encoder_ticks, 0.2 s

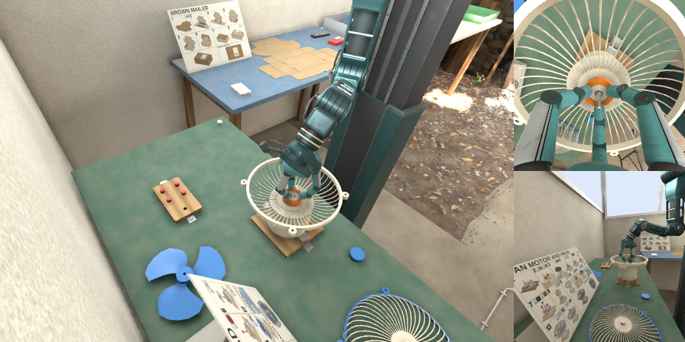R joints -35 -16 122 -18 -70 -152, 314 121 930, 0 0 -100, -99 -13 0, 27, tips 0 -22 152, 18 11 152, -20 11 152. Torso joints 828. Base. Camera 680 480 1479, -41 -60 -69, -85 52 5
1655,1865,3432,1840,1252,315,27,0,-22,152,18,11,152,-20,11,152,828,0,0,2048

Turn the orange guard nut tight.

1599,1891,3384,1699,1161,572,28,0,-22,153,20,12,153,-19,11,153,827,0,0,2048
